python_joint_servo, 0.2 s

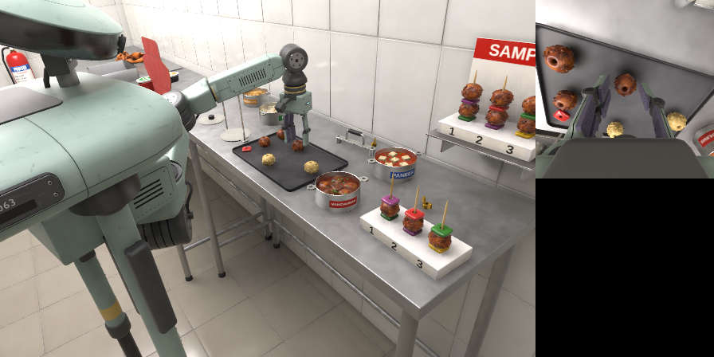R joints -50 104 78 85 77 103 143, 771 60 47, 0 0 -100, -2 -100 0, 47. Torso joints 588. Base. Camera -48 -569 536, 62 59 -52, 64 -76 -10
arm.servo_j([-0.879, 1.819, 1.353, 1.483, 1.339, 1.805, 2.503])
arm.gripper.move(0.047)
torso.move(0.588)
base.move(0.000, 0.000, 0.000)

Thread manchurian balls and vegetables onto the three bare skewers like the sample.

arm.servo_j([-0.884, 1.802, 1.365, 1.502, 1.350, 1.788, 2.496])
